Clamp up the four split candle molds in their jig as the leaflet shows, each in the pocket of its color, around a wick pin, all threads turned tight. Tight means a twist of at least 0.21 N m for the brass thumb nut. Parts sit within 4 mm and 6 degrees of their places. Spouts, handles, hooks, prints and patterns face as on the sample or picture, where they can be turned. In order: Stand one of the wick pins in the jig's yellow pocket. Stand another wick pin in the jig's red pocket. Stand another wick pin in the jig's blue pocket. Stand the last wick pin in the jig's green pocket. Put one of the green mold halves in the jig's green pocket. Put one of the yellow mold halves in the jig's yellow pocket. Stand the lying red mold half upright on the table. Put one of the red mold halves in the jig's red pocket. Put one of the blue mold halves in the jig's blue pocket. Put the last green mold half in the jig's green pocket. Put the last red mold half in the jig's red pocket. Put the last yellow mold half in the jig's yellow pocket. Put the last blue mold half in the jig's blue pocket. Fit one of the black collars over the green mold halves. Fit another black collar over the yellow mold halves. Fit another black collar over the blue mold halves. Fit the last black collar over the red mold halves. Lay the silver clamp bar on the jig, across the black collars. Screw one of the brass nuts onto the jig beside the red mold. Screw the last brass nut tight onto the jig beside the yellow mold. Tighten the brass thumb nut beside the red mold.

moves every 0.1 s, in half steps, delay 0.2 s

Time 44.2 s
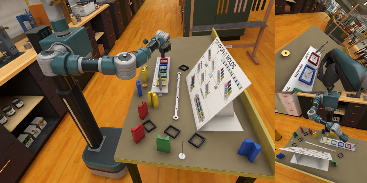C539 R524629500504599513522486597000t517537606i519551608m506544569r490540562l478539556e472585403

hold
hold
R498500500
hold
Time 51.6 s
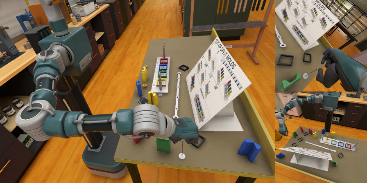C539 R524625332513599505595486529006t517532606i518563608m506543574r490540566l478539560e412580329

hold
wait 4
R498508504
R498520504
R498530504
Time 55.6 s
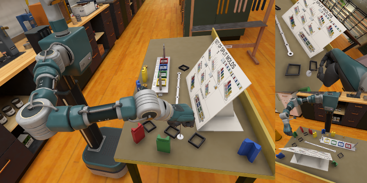C539 R524623352513599505592486536000t518537606i520552608m506543570r490541562l478539556e415578329

R502490602500490500500
R502492600500490500500e531494512
R502492600500490500500e533494514
R504494600500490500500e539496517
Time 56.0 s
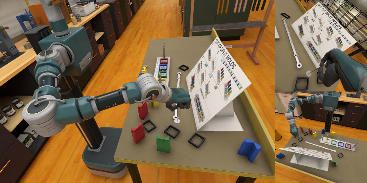C539 R525621372513599506589486542000t518538606i520552608m506543570r490541562l478539556e420577331

R504492602500488500500e544498521
R502494600500488500500e542496521
R502494600500490500500
R502494600500490500500
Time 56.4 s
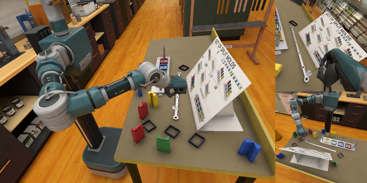C539 R526619391512599507586486549000t518538606i520552608m506543570r490541562l478539556e428576335

R502492602500490500500
R502494600502490498500
R502494600502490498500e551496538
R502494600500490500500e551490540
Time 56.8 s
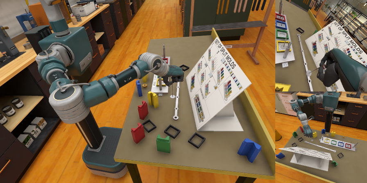C539 R526619411511599507582486555000t518538606i520552608m506543570r490541562l478539556e438576341

R502492600500488500500
R502496600500488500500
R500494600500490498500
R496496601500490500500
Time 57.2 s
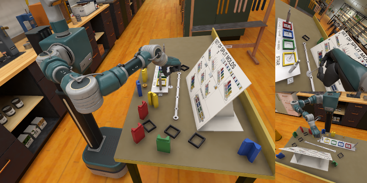C539 R527618431511599509578486561000t518538606i520552608m506543570r490541562l478539556e449574350

R494496599500490500500
R492498599500490500500e545496561
R488502599500492500500e542496557
R483506596500492498500e537498559
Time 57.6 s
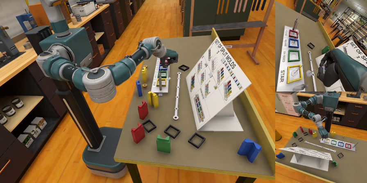C539 R526617451510599509573486567000t518538606i520552608m506543570r490541562l478539556e458574362

R481514590500492498500
R482520578500492498500
R483528564500494500500
R487532545
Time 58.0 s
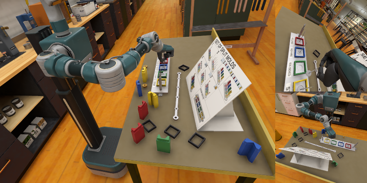C539 R523619469511599510569486571000t518538606i520552608m506543570r490541562l478539556e465575373

R492532529502498500500
R495530514
R496524506
R496518504
